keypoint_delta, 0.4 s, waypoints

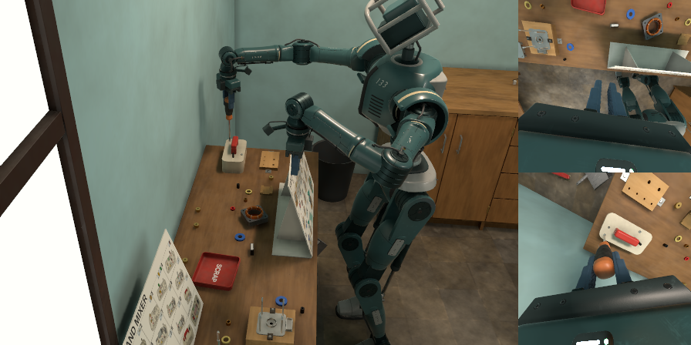R -105 1038 2006, 0 100 2, 57 1 -82, 28. L 123 903 1340, 0 100 0, 22 0 98, 13. Base. Camera 1275, 1 56 83, 100 -2 0

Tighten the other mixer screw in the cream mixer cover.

R501500499508501461493499540 L500500500 B500500500
